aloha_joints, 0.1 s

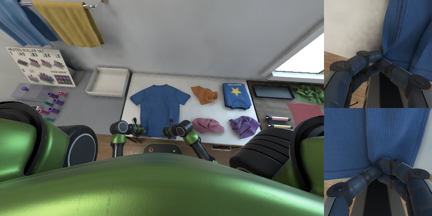R joints -37 -30 129 31 -74 126, 233 -39 807, 0 -1 -100, -3 -100 1, 0, tips 0 -4 145, 12 7 147, -12 6 146. L joints 7 -39 133 40 -89 97, 232 169 806, 0 0 -100, 22 -97 0, 0, tips 0 4 144, 12 -4 147, -12 -3 146. Torso joints 617. Base. Head 3 66. Camera 90 2 1600, 41 2 -91, 5 -100 0
[0.123, -0.683, 2.319, 0.693, -1.552, 1.690, 0.00, 0.000, 0.004, 0.144, 0.012, -0.004, 0.147, -0.012, -0.003, 0.146, -0.642, -0.526, 2.248, 0.547, -1.290, 2.200, 0.00, 0.000, -0.004, 0.145, 0.012, 0.007, 0.147, -0.012, 0.006, 0.146, 0.617, 0.000, 0.000, 0.000, 0.049, 1.151]

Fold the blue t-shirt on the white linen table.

[0.180, -0.685, 2.309, 0.697, -1.575, 1.644, 0.00, 0.000, -0.018, 0.130, 0.012, 0.018, 0.135, -0.012, 0.016, 0.135, -0.687, -0.514, 2.228, 0.533, -1.258, 2.235, 0.00, 0.000, 0.020, 0.130, 0.012, -0.014, 0.136, -0.012, -0.014, 0.136, 0.617, 0.000, 0.000, 0.000, 0.049, 1.151]
